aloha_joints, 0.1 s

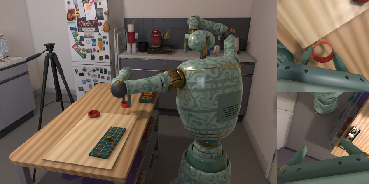R joints 151 34 -91 101 -95 135 -157, 387 -140 394, 0 0 -100, 0 100 0, 110. L joints 44 88 -31 126 124 -111 -13, 385 406 86, 0 1 -100, 100 8 0, 65. Torso joints 223. Base. Camera -877 953 695, 83 -42 -36, -46 -89 -2
[0.773, 1.541, -0.546, 2.195, 2.166, -1.931, -0.225, 0.60, 2.632, 0.598, -1.589, 1.762, -1.665, 2.353, -2.744, 1.00, 0.223, 0.000, 0.000, 0.000]

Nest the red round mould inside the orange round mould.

[0.976, 1.283, -0.664, 2.180, 2.236, -2.223, 0.084, 0.56, 2.630, 0.600, -1.589, 1.764, -1.665, 2.352, -2.743, 1.00, 0.224, 0.000, 0.000, 0.000]
